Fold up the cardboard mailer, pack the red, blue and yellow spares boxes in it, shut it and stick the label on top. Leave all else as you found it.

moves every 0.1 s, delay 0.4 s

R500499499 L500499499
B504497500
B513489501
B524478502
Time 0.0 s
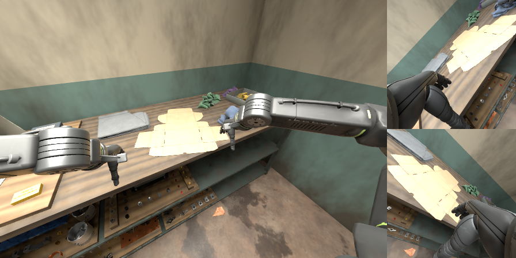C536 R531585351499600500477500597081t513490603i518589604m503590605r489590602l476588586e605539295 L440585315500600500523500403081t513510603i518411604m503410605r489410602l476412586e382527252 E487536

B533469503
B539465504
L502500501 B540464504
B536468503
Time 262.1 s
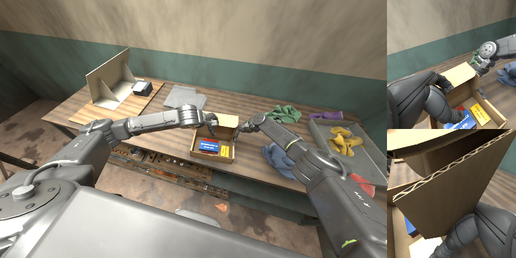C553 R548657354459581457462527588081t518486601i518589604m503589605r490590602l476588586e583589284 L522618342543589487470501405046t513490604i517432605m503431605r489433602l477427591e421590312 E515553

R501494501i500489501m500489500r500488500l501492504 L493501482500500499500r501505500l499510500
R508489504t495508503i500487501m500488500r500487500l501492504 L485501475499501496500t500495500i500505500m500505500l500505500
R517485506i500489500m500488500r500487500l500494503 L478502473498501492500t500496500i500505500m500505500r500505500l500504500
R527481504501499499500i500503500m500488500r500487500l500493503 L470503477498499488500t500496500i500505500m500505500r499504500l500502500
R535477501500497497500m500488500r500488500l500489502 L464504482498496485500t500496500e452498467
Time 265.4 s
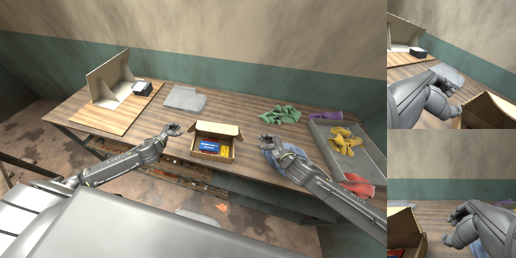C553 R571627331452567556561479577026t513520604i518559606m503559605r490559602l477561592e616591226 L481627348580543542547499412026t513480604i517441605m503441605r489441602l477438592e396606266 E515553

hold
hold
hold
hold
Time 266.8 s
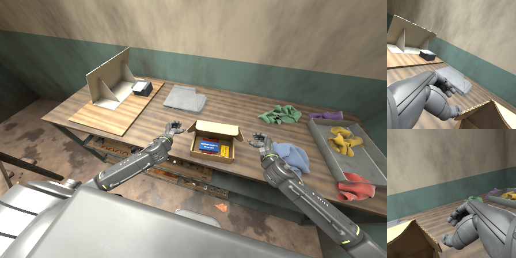C553 R565627335454555570576483562026t513520604i518559606m503559605r490559602l477561592e607603226 L482628352574542552558500418026t513480604i517441605m503441605r489441602l477438592e403612266 E515553

R492518497503517511500e466527497 L506517495500488500500
R490515504502514509500e469522504 L510514499500490500500
R488509510501510506500 L514508503500493500500
R487501516 L517501508
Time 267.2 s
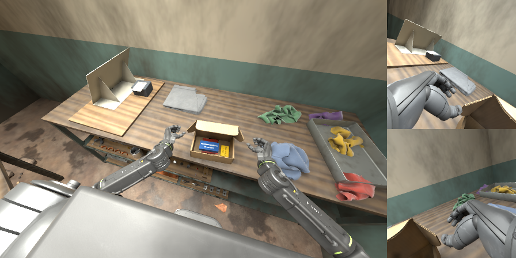C553 R564629330460549578586490551026t513520604i518559606m503559605r490559602l477561592e602609222 L481630347569542559565500424026t513480604i517441605m503441605r489441602l477438592e405615261 E515553

R487496520 L519496512
R488494522 L520493515
R489493522 L519493516
R492494515 L513494511
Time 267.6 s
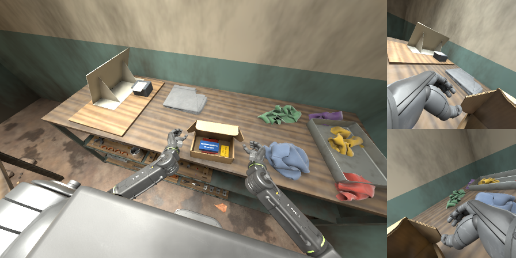C553 R561635332470543585594499534026t513520604i518559606m503559605r490559602l477561592e589618223 L485635347561542567574500433026t513480604i517441605m503441605r489441602l477438592e417622258 E515553

hold
L502498500
hold
hold
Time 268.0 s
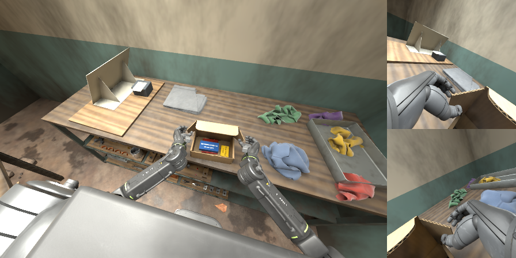C553 R557633338470543585594500533026t513520604i518559606m503559605r490559602l477561592e586620229 L491634351561542567574500433026t513480604i517441605m503441605r489441602l477438592e422624261 E515553

hold
Rt500505500i500494500m500495500r500495500l500496500 Lt500495500i500504500m500505500r500504500l500504500
hold
Ri500494500m500495500r500495500l500495500 Lt500495500i500504500m500505500r500504500l500505500
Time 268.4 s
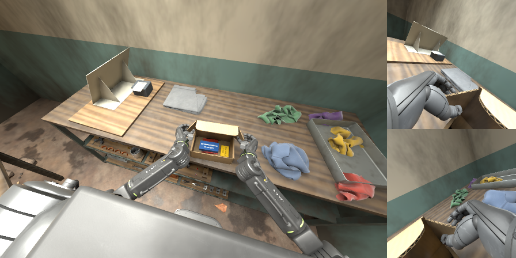C553 R556633340470543585594499533026t513520604i518559606m503559605r490559602l477561592e585620231 L493633353561542567574500433026t513480604i517441605m503441605r489441602l477438592e424624263 E515553

Rt500504500i500494500m500495500r500495500l500495500 Lt500496500i500504500m500505500r500504500l500505500
Ri500494500m500495500r500495500l500495500 Lt500496500i500504500m500505500r500504500l500506500
Rt500503500i500493500m500495500r500495500l500494500 Lt500496500i500504500m500506500r500504500l500506500
Rt500504500i500493500m500495500r500495500l500494500 Lt500496500i500504500m500506500r501500500l500506500
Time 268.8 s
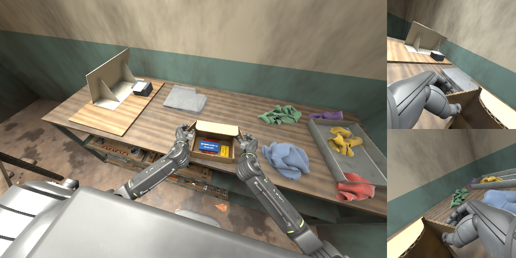C553 R556633340470543585594500533017t513524604i518554606m503554605r490555602l477558592e585620231 L493633353561542567574500433018t513476604i517445605m503446605r489444602l477442592e424624263 E515553

Rt500504500i500494499m500495500r500495500l500494500 Lt500496500i500505500m500506499l500506500
Rt500504500m500495500r500495500l500494500 Lt500496500i500505500m500500499r500498500l500506500
Rt500501500m500497500r500499500l500495500 Lt500496500i500505500
Rt500505498i500497499m500499499r500498499l500493500 Lt500501500i500505500
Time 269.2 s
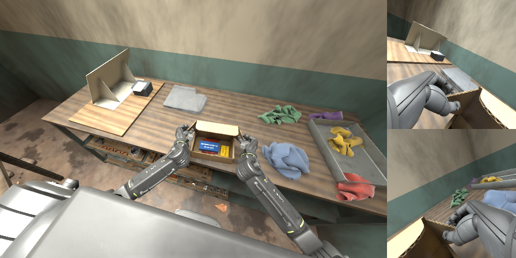C553 R556633340470543585594500533007t513527604i518546606m503549605r490549602l477551592e585620231 L493633353561542567574500433009t513472604i517449605m503451606r489448602l477449592e424624263 E515553

Rt501510496i499495498r500498499 Lt500498499i500501499m500504499l500503499
Rt501513496i499494498m500498498 Lt500493497i500503498m500506498r500501500
Rt501512496 Lt501489497i500503498m500505499
R501497504 L501497503t501490497e501500507
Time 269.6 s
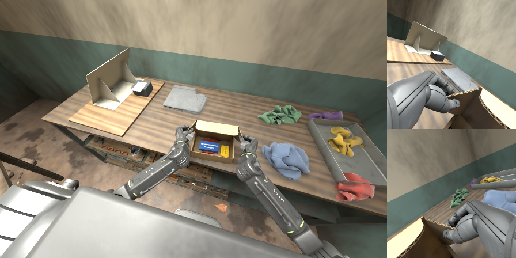C553 R556633340470543585594499533002t513529605i518542605m503544606r490546603l477544592e585620231 L493633353561542567574500433002t513468605i517455606m503451605r489446602l477455592e424624263 E515553

R502492514501500501500i500494498r500497499 L503492511500499500500i500504499r500501500e505500513
R499490521503502501500 L508490516502496499500m501505498e515502514
R492491522505504501500 L516491514504493497500
R484495516505506502500e477508517 L522495506505492495500i499505498r500501500
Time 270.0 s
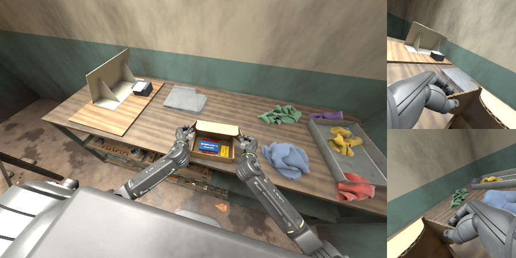C553 R556633340470543585594499533000t512530604i517541605m503544605r489546603l477540592e585620231 L493633353561542567574500433000t513467604i518456605m503453606r489447602l477458591e424624263 E515553

R476498506506505502500e475509510 L526498496505494495500t501491496i499506497
R476503495 L521502487t500490496i499507497r500501500
R482507485501499500500i498491497m500501501 L512506481501501499500m500502499r500501500
R488511480498497500500 L504511477499504501500t499491497i500508497
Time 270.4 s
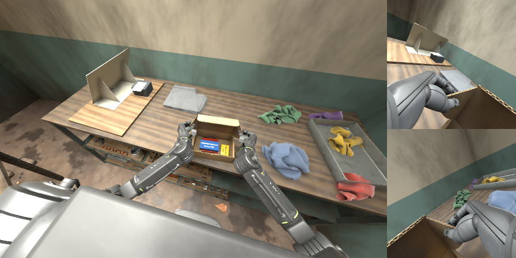C553 R555630347472539588595499530000t513531604i518542606m503543604r489544602l477540592e582621236 L496630358558540571578500437000t513466604i518455605m504454605r489448602l477458591e428625266 E515553

R492513478497495499500t499509497m500497499 L499514476498508502500m500507497r500501500
R494517478497495499500 L497516477498512502500
R495519480497494499500 L496518479498515501500
R496522481498494500500e510497483 L496521481498515501500e467492495
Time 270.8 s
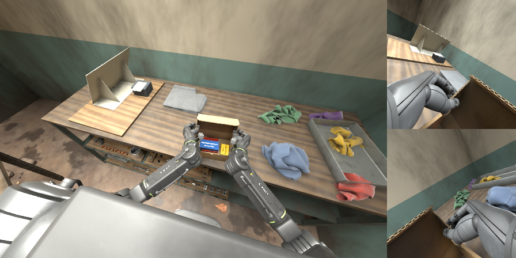C553 R549631345475536590596499527003t514532604i518548607m503546606r489543602l477540592e576624237 L501631354556536575580500440003t513466604i517450606m503451606r489449602l477458591e436627264 E515553

R497524482499495500500e510497484 L496523483498512500500e474493495
R498525484500494501500 L497525485499509500500e480494494
R500526485501493501500 L497526486500508499500
R500522488501493501500 L498522489500508499500
